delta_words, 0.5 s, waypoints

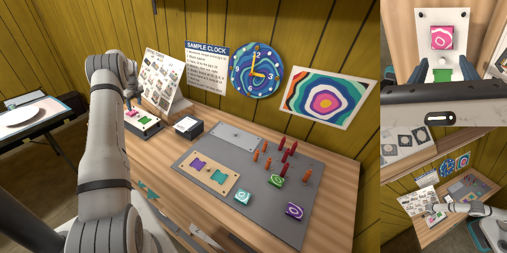R -328 524 853, -14 98 11, 56 -1 83, 61. Camera 660, -2 63 78, 100 4 0

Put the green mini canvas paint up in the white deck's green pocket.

R right 164 up 11 near 106 tipnear 1 ccw 20 tipright 3
